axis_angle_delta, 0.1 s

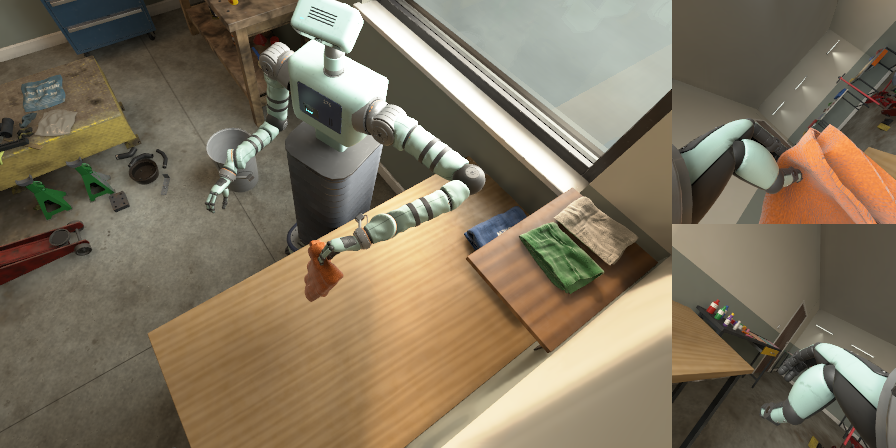R 487 -163 173, 57 26 -78, 81 0 59, 42, tips 13 12 105, 18 67 105, 4 67 105. L 473 336 384, 62 -27 -74, -66 33 -68, 5, tips 13 -25 104, 18 -43 106, 4 -42 107. Base. Camera 788 598 1342, -39 -28 -88, -61 79 3

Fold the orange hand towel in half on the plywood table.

right position: 0.0 0.0 0.0; gripper: 4.3; thumb: 0.0 0.0 0.0; index: 0.0 0.0 0.0; middle: 0.0 0.0 0.0
left position: -1.0 1.3 0.5; rotation: -0.47 -0.74 0.47 7.4; gripper: 0.0; thumb: 0.3 -3.0 -1.3; index: -0.3 2.2 -1.2; middle: 0.0 1.1 -0.7
base: 0.0 0.0 0.0
